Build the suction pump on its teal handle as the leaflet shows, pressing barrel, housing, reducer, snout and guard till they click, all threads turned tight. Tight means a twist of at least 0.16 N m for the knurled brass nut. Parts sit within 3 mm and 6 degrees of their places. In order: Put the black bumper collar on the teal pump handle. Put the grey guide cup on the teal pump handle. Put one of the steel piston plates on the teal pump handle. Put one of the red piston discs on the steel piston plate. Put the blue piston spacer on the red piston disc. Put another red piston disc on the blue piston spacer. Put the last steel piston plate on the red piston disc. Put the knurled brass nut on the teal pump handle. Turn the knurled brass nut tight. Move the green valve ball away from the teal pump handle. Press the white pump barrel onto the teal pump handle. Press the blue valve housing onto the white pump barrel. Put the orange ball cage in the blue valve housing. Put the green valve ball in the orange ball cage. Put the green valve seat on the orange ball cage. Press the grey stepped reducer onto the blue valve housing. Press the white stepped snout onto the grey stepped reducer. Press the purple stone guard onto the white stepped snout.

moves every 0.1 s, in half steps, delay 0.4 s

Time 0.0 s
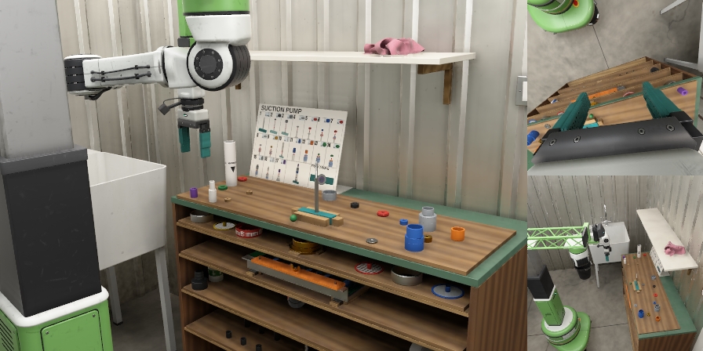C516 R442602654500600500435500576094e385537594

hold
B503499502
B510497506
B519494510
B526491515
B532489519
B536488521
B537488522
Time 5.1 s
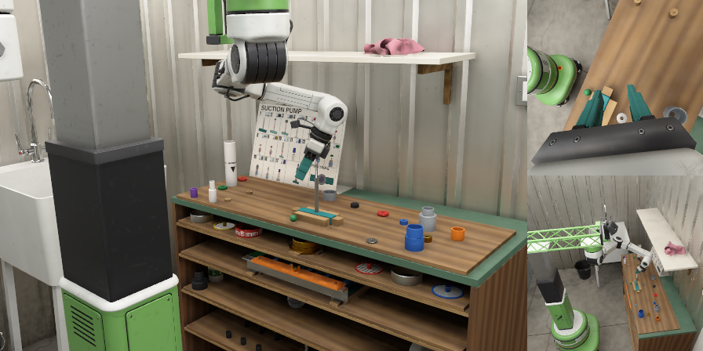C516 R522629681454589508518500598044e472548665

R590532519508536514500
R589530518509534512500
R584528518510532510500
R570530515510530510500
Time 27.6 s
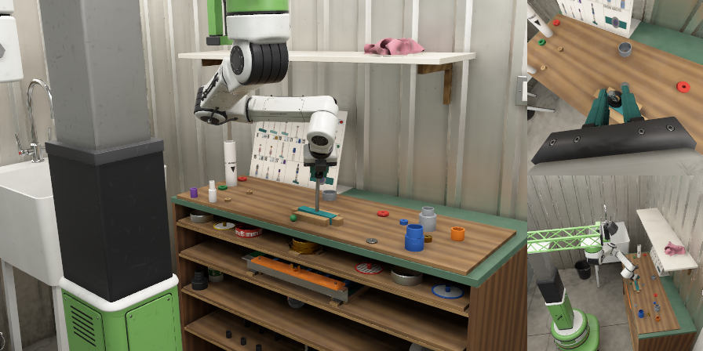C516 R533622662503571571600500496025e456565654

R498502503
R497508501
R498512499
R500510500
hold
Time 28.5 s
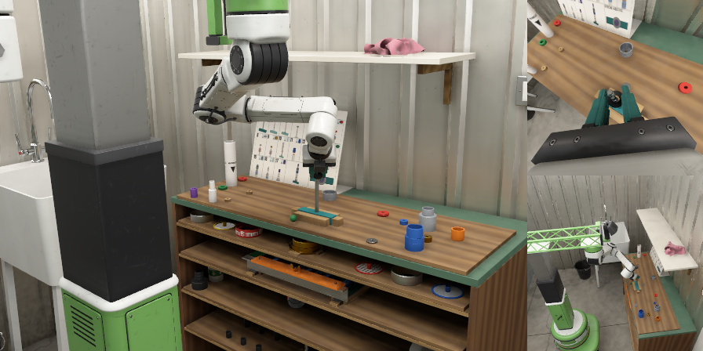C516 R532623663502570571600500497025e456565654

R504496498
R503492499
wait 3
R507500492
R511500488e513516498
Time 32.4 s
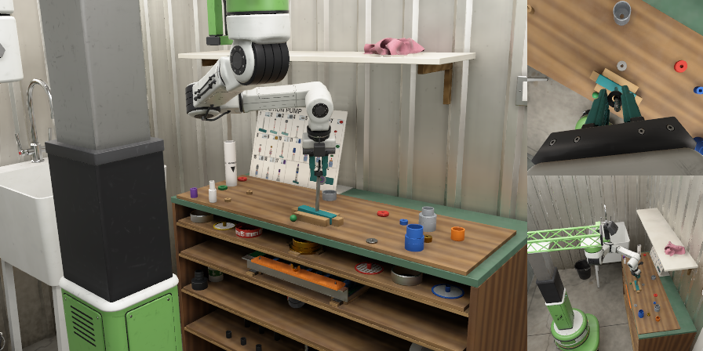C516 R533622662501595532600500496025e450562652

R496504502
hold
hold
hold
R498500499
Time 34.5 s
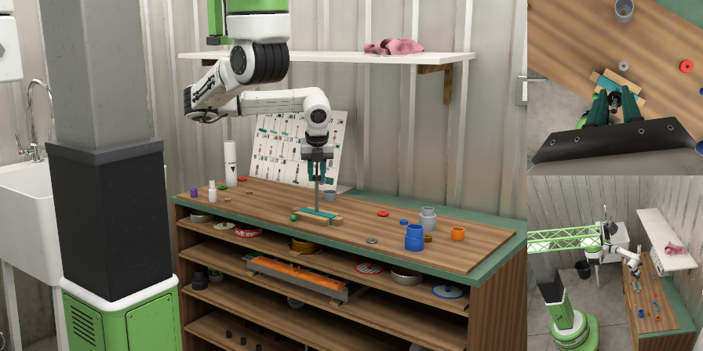C516 R532627663502594534600500496025e448563651

R500500500531500499500
R500498500531500499500
R500498500531500499500
R502498501532500500500
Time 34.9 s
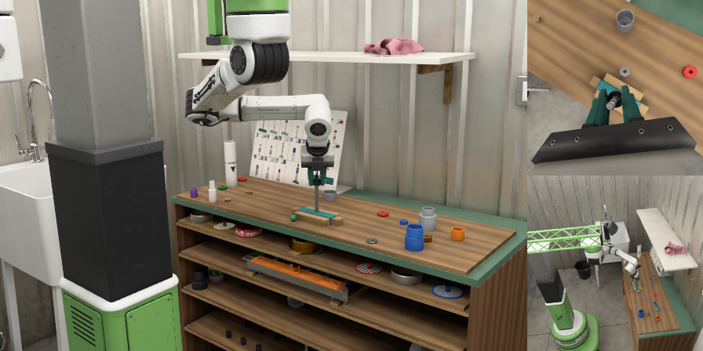C516 R532629663502587549600500496025e450565651

R502498501531500499500
R502498501529500498500
R500500500529500498500
R502500501523500499500
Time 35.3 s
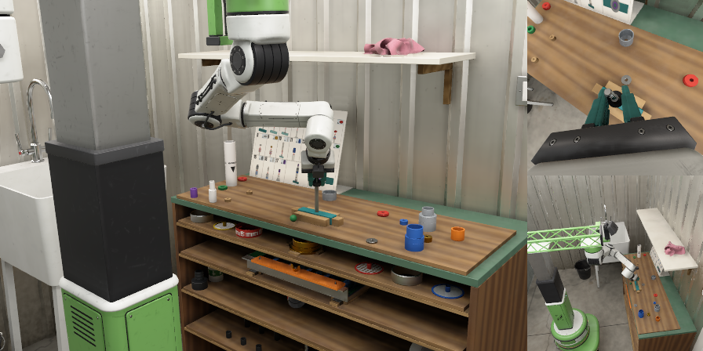C516 R532629663502575566600500496025e452568651

R502502501507500499500
R501504503491500500500
R501504503481500501500
R502502501477500501500
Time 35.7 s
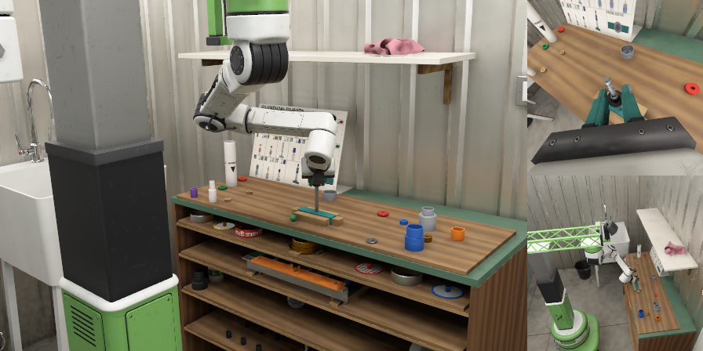C516 R532628662503560580600500496025e456570652

R501500498484500500500
hold
hold
R500522500
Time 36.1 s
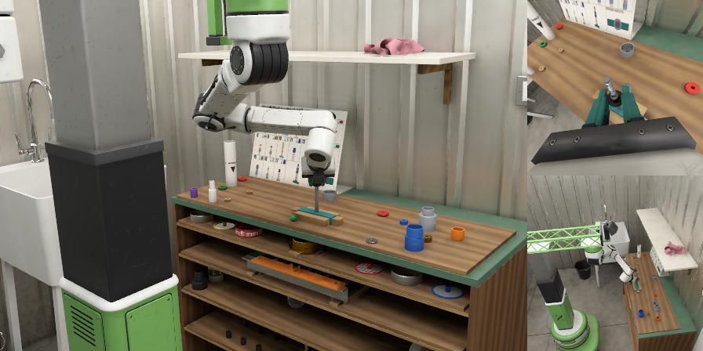C516 R532629663503566575600500497025e456570652

R500544500e501520489
R500556500e503526486
R501558498e503526486
R501558498e507524488
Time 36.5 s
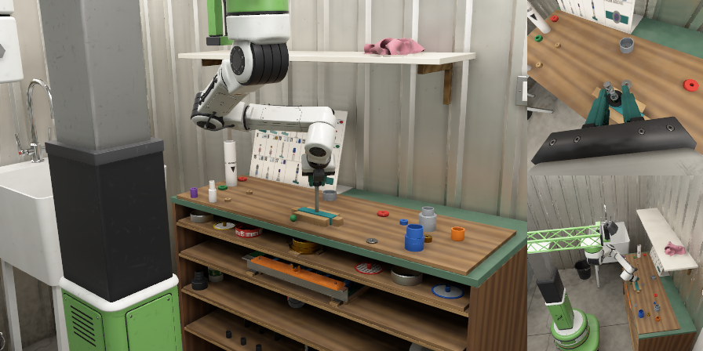C516 R532629663503569572600500497025e454569651

R501556498e506522490
R501544498e507518492
R501532498e504514493
R501516498
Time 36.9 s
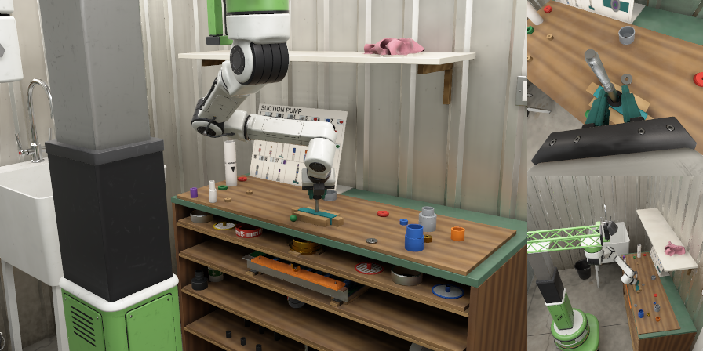C516 R532641663503569572600500497025e455573649

hold
hold
R501500498499502502540
R501500498499502502540
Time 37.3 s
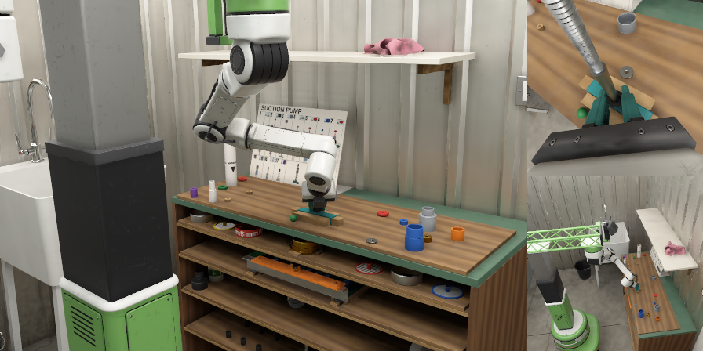C516 R532649663502569572600500497025e456577647

R501500498498500499540
R501500498498500499540
R500500500500500500532
hold
R497500501
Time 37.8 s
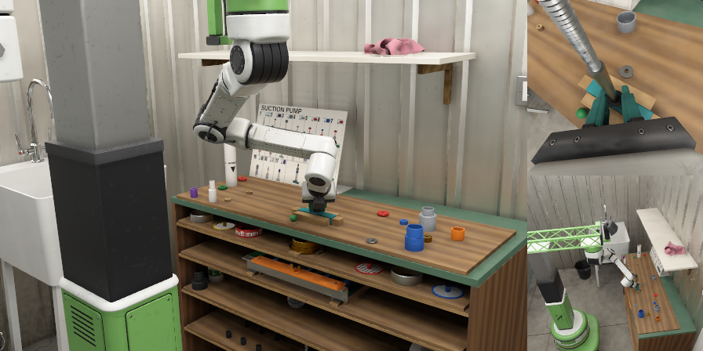C516 R532649663502569572600501496025e457577647

hold
hold
hold
R500478479
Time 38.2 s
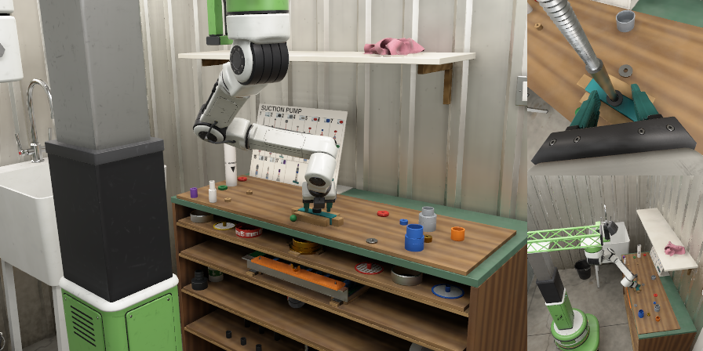C516 R532650663503570572600500496061e457578647

R501456457
R508440445500502500500
R523438448500504500500
R554438466500506500500e547514511
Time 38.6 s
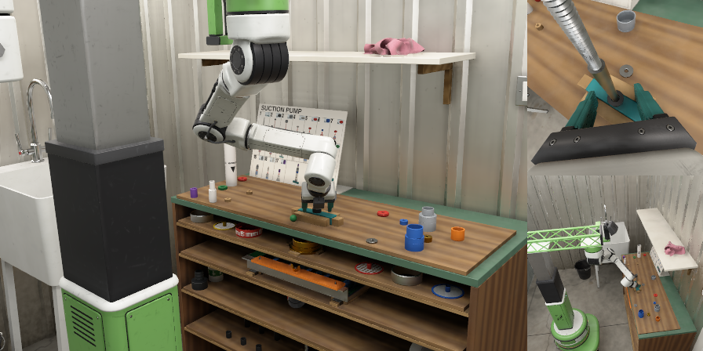C516 R532649663503570572600500496066e456577647

R580442488499506502500
R592456520499498502500
R589470551500488500500
R573486578500484500500
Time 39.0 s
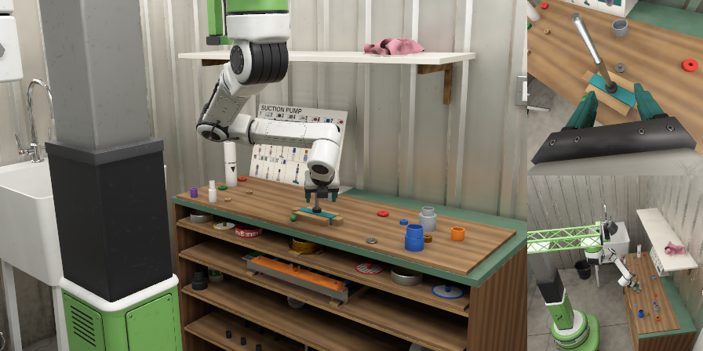C516 R535637652505570571600500494066e459577648

R555494598500484500500e542500508
R530498609501488498500
R509498613
R491500617501502498500
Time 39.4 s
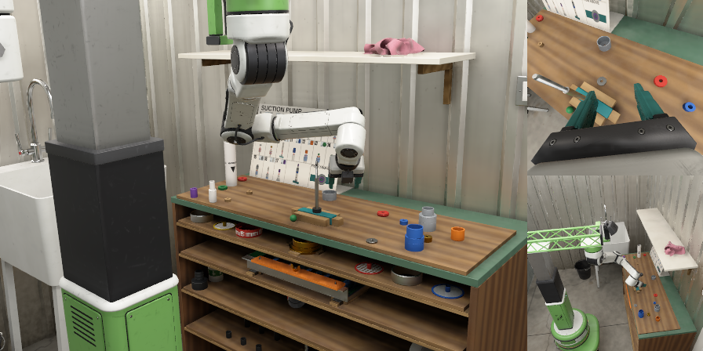C516 R553629658501570571600500498066e474581651

R477504618498506499500
R467512615498506499500
R461520609
R463534594501496498500
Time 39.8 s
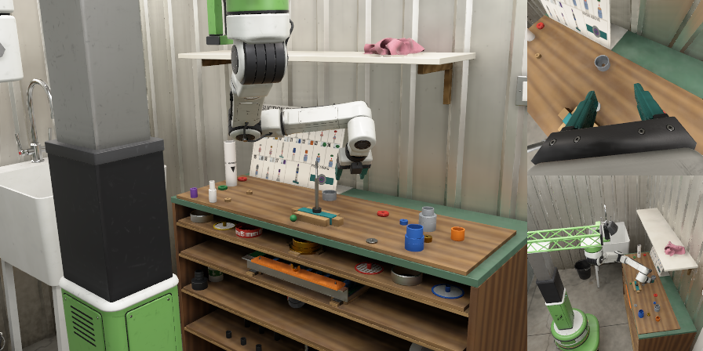C516 R559629680496570571600500505066e479579653

R465544581500488500500
R474552559500486500500
R480554539500488500500
R488550521501492498500
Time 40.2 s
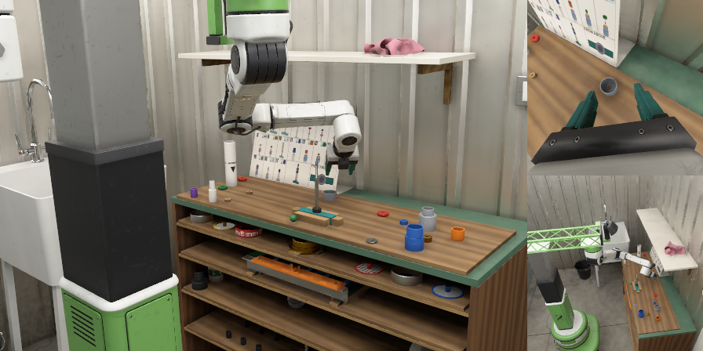C516 R552632703498571570600500502066e472574655

R495538509
R497522501
hold
hold
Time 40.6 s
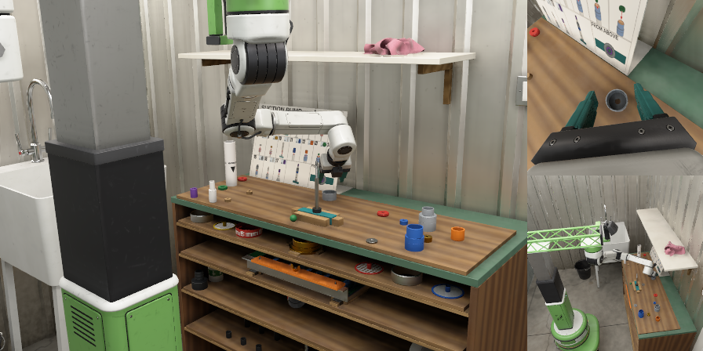C516 R548642715492571570599500512066e474576654

hold
R501512498
R499524497
R499538497499500502500
R498542499
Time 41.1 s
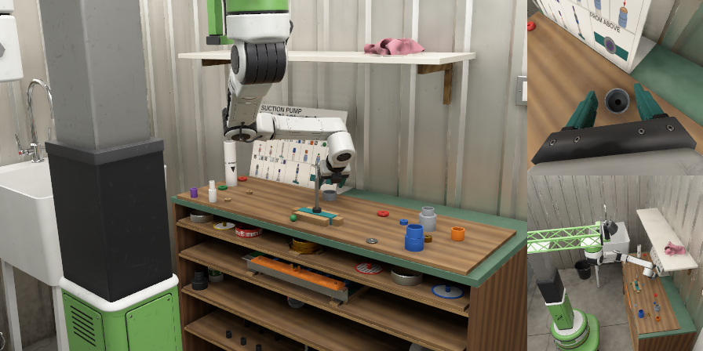C516 R547647715492571570599500512066e475578653

R501530498
R500510500
hold
hold
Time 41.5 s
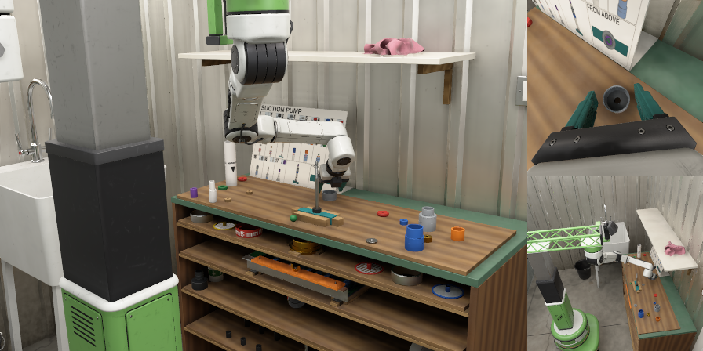C516 R547651715491571570599500512066e477580652

R500500500500500500460
R500500500500500500460
R501498498500500500460
R501498498
hold
R500500500500500500460
R500500500500500500460
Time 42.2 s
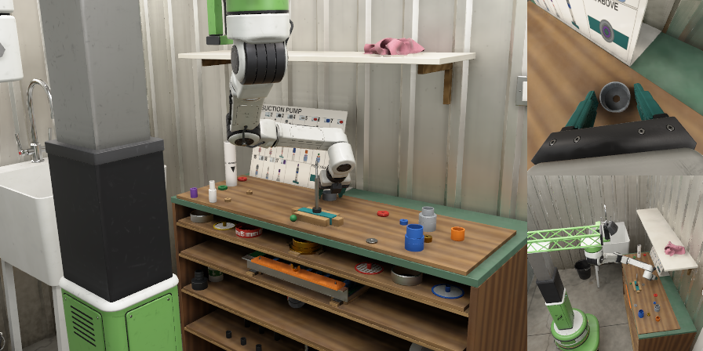C516 R547655715491571570599500512066e478582651

R500500500500500500490
R498494499500500500490
R498470496500500500490
R497442489500502500500
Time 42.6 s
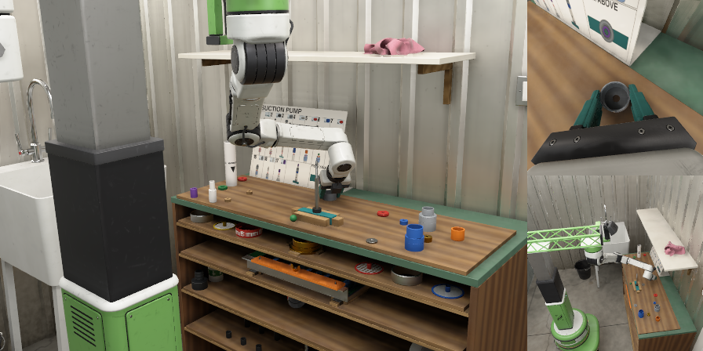C516 R547655715491571570599500512048e478582651

R492420470500506500500
R486412448500510500500
R481408436500510500500
R480408434500510500500
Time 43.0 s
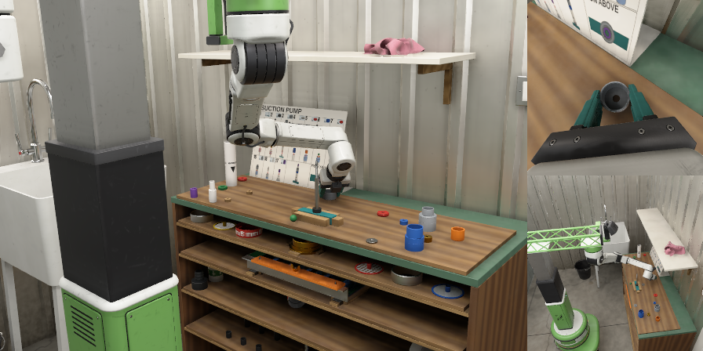C516 R547653714491571570599500512048e477581651

R480408431500510500500
R480408431499510502500
R479412428499510502500
R478416425500510500500e466470499
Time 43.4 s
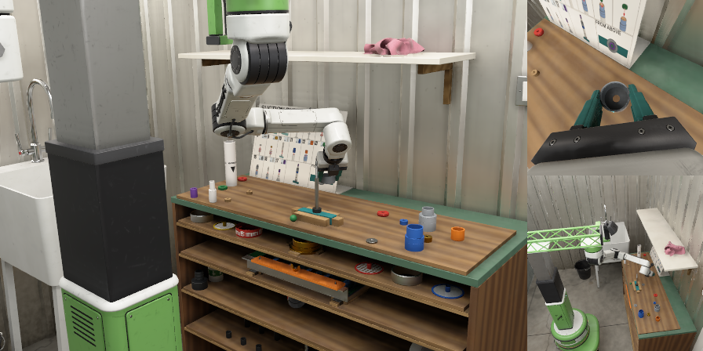C516 R545635705496571570600500506048e466574653

R478424418500510500500e470478497
R475432414500510500500e474478497
R475448414500510500500e480484495
R476464422501508503500e490476506
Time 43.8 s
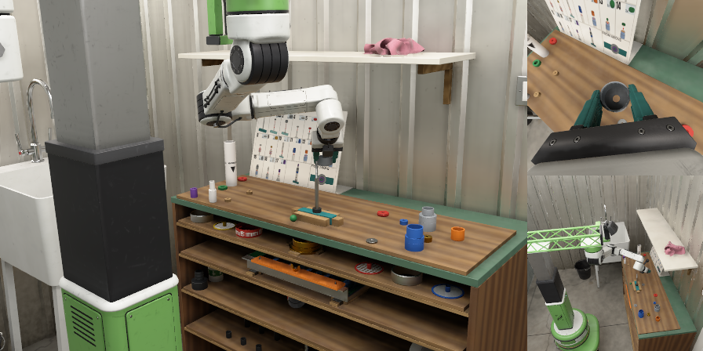C516 R541616691501571570600500498048e457566653

R482484435499506502500e501466514
R488502449500504500500e506462517
R492520470e510468515
R496530486500502500500
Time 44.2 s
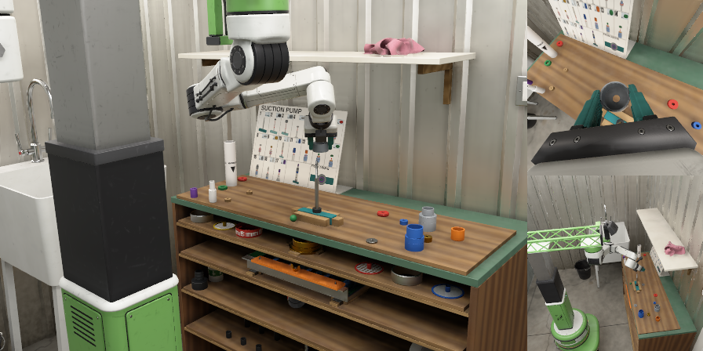C516 R535602673507571570600499491048e450562652

R499522497
hold
hold
hold
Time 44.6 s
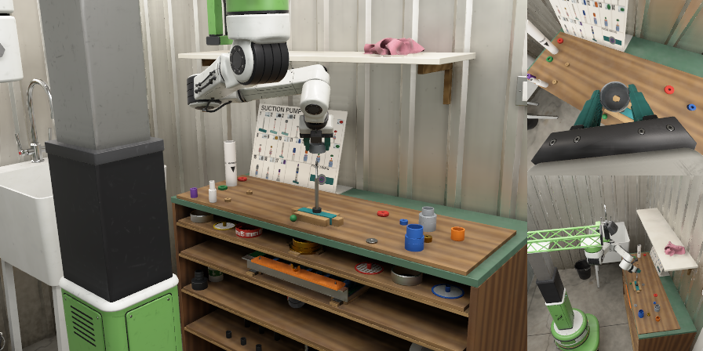C516 R532602663509571570599500487048e451555655

R498504499
R497510498
R497518501
R500526500
R500538500
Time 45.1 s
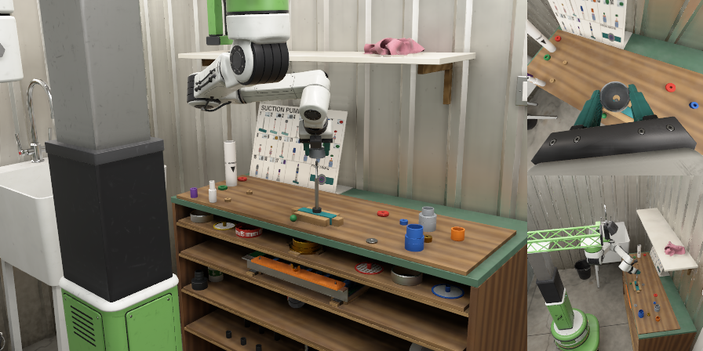C516 R532605662509571570599500487048e451555655

R500548500
R500550500
R499546497
R499528497
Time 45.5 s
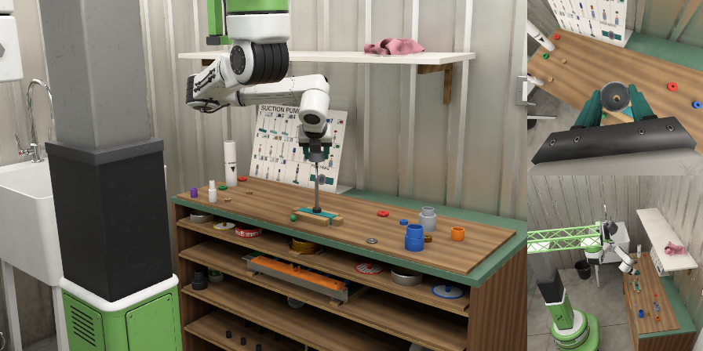C516 R532609662509571570599500487048e450557654

hold
R500500500
hold
hold
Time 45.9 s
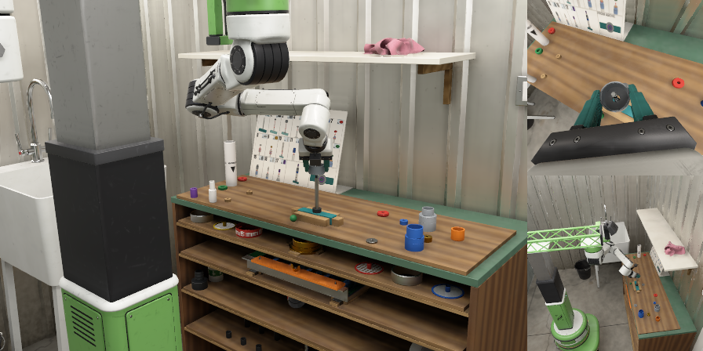C516 R532619662509571570599500487048e451561653

R500500500
R499504502
R499512502
R500516500
R501512498
hold
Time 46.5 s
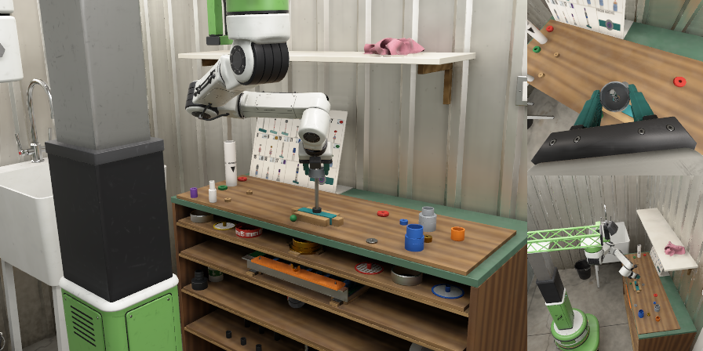C516 R532620662509571570599500487048e450561653

hold
hold
R498522499
R498546499
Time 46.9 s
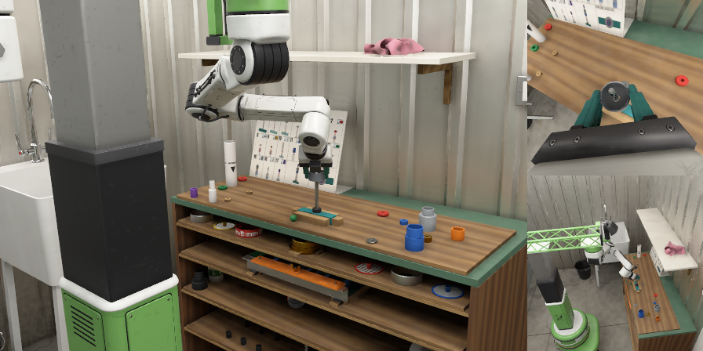C516 R532623662509571570599500487048e451562652

R500564500e503532486
R500570500e504536484
R498570499e503532486
R498562499e507528488
R501546498
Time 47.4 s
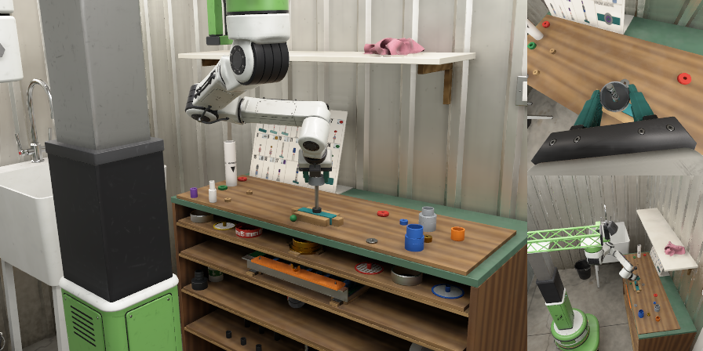C516 R532627662509571570599500487048e451564652

R501530498
hold
R500502500
hold
